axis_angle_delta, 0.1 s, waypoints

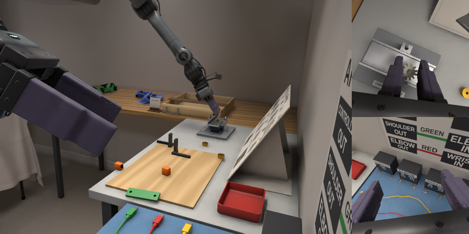R 374 -435 1178, 79 27 -55, 38 -92 9, 94. L 410 576 935, 56 3 -83, 5 -100 0, 26. Base. Camera 506 -677 1263, -22 94 -28, 97 23 3

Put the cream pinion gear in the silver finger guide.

right position: 0.0 0.0 0.0
left position: 0.9 1.9 -1.3; rotation: -0.13 -0.91 -0.39 1.0; gripper: 0.0
base: 0.0 0.0 0.0
